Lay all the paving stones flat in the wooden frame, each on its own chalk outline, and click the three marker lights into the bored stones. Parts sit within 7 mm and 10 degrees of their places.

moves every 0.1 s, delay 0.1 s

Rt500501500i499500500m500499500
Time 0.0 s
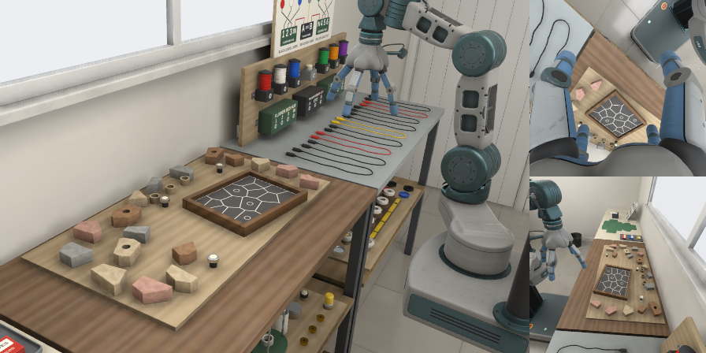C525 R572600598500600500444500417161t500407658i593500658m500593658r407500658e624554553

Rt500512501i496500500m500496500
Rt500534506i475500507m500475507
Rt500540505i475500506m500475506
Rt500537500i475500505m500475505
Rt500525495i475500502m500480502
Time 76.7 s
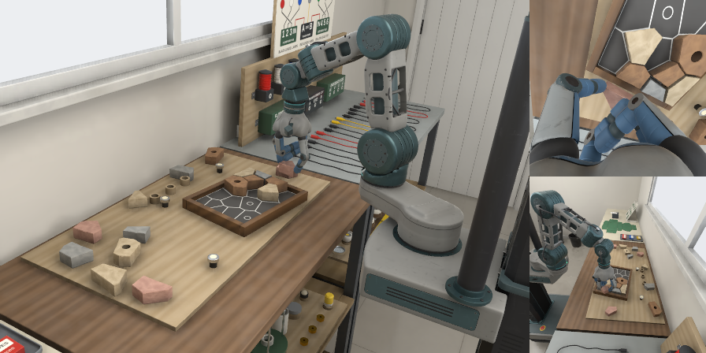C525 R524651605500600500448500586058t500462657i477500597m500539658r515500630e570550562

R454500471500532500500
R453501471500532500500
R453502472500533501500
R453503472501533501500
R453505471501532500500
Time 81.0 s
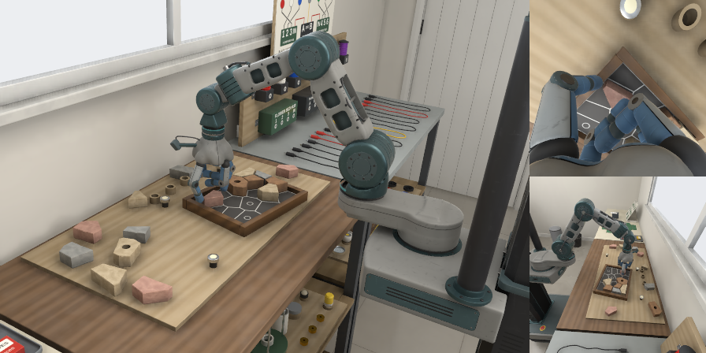C525 R474660575500600501563500578072t500455658i477500597m500545657r515500630e531560549

R485484484500479500500
R478488477500470500500
R473494473500464499500
R472499472500461499500
R472501472500461500500
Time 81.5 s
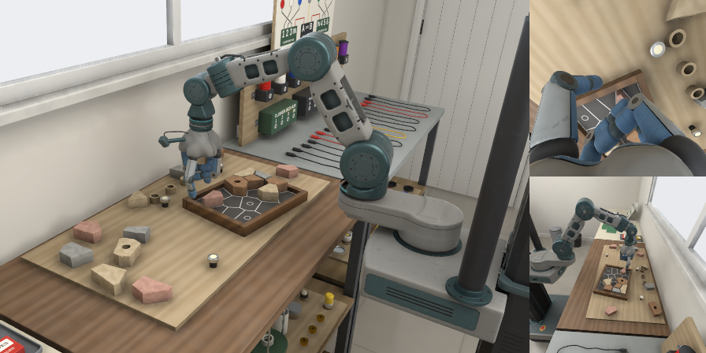C525 R463653564500600501518499598072t500455658i477500597m500545657r515500630e526562544

R472500472499461500500
R472500471499460500500
R472501471500460500500
R472502471500461500500
R472503472500461500500
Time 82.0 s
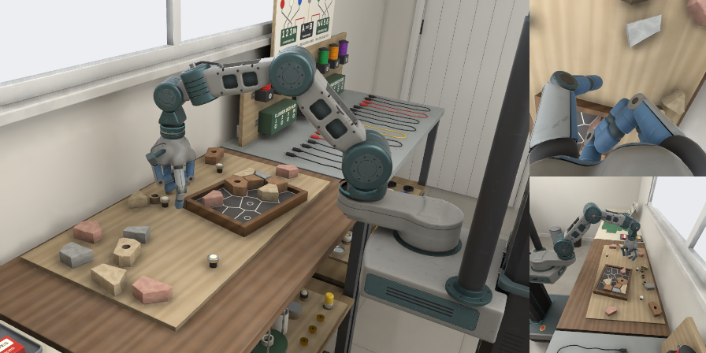C525 R450653550501600500454500589072t500455658i477500597m500545657r515500630e518568539

R472506473500460501500
R473509472500461501500
R476512475500466500500
R480513480500473500500
R487511488500481500500
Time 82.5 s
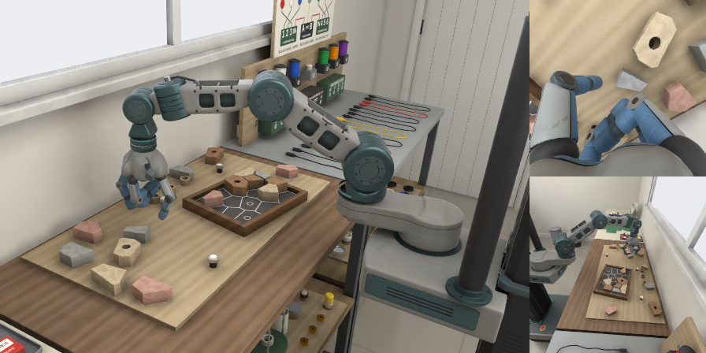C525 R434658535501600501406500533072t500455658i477500597m500545657r515500630e505585531

R492507492500488501500
R496504497
hold
R500500500500500500500
hold
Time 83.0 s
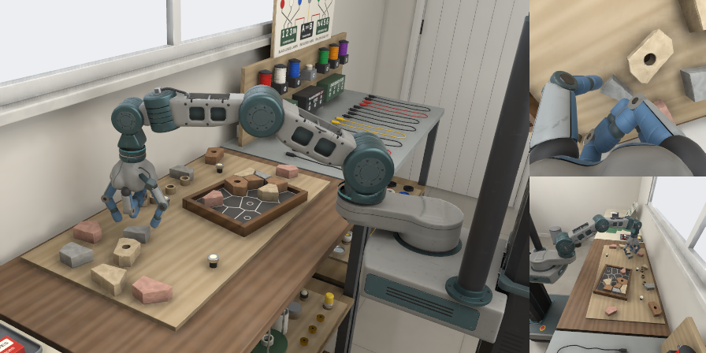C525 R431660532500600501402500519072t500455658i477500597m500545657r515500630e503588529

hold
R500504500
R501508500499500500500
R501512500
R500512501
R500510500
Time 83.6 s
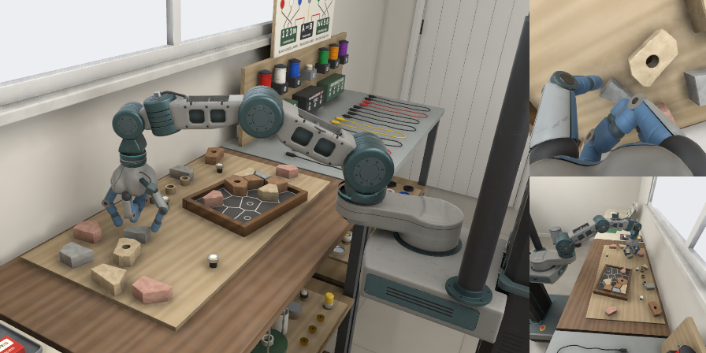C525 R432664532500600500402500519072t500455658i477500597m500545657r515500630e503588530

R500506500
R500503500
hold
hold
hold
Rt500513500m500488500
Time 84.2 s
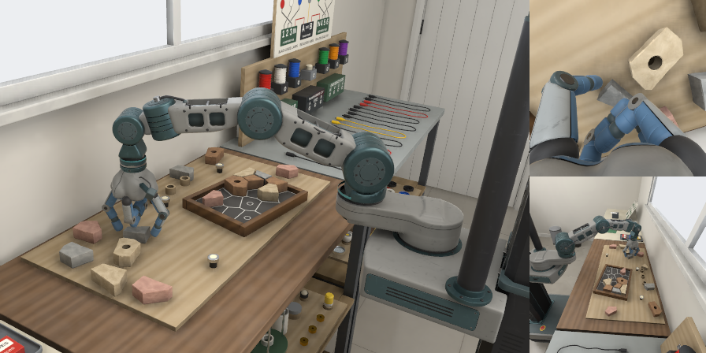C525 R431667532500600500402500519072t500455658i477500597m500545657r515500630e502589530

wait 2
Rm500495500
Rt500505499m500493499
Rt500506498m500490499
Rt500508498m500487498
Rt500509497m500485497
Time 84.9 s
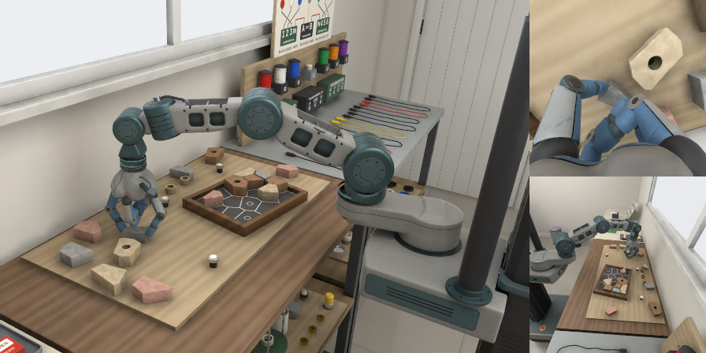C525 R431666532500600500402500519050t500466658i477500597m500535659r515500630e502589530

Rt500510497m500483495
Rt500511496m500482493
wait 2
R501493500
R501485501
R503476504500505500500
R506472509500511500500
R513473517500521500500
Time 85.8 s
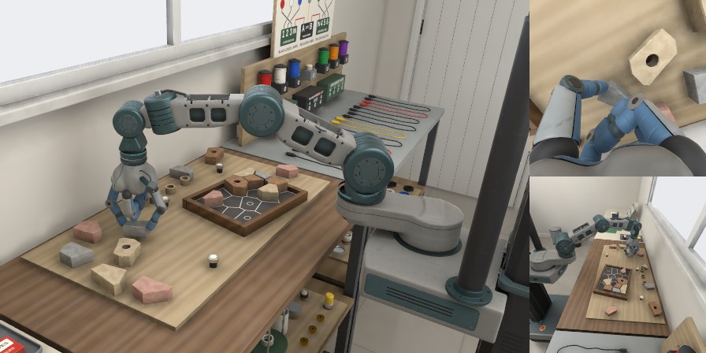C525 R432661532500600500402500521049t500466658i477500597m500534659r515500630e503587530

R519478524500531500500
R522484529500537500500
R523490530500539500500e520478518
R524495531500540500500
R525498532500540499500
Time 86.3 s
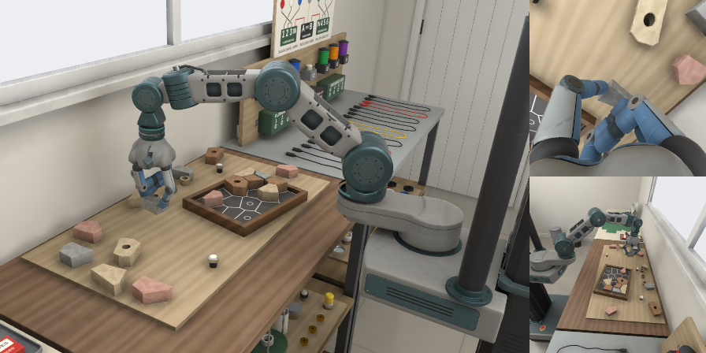C525 R443651546499600500434500575049t500466658i477500597m500534659r515500630e515572539

R524499531500540499500
R523500530500540500500
R524500531500540500500
R524500532500540500500
R523502531500541500500
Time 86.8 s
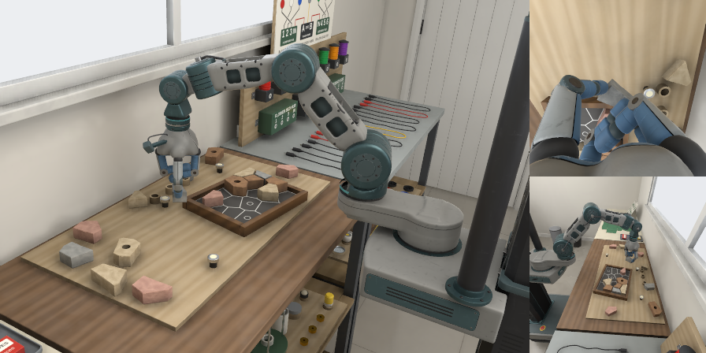C525 R454651561500600500494500600049t500466658i477500597m500534659r515500630e522566544

R523504530500540500500
R521504526500534499500
R517504522500528499500
R511504515500519500500
R507503509500511500500
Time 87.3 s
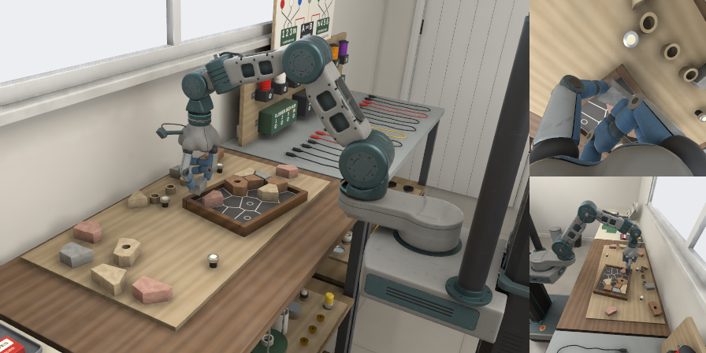C525 R466653577500600500560500580049t500466658i477500597m500534659r515500630e528562550

R503501504501505500500
hold
hold
R500500499
hold
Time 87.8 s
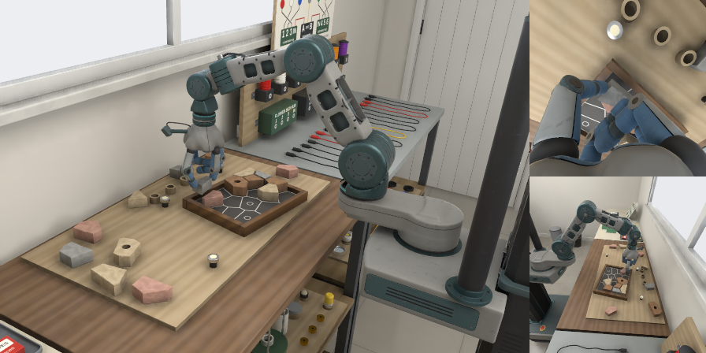C525 R467654578500600501565500576049t500466658i477500597m500534659r515500630e529562551

R499501499
R499502499499500500500
R499504500
R500505501
R501505500
R501505500
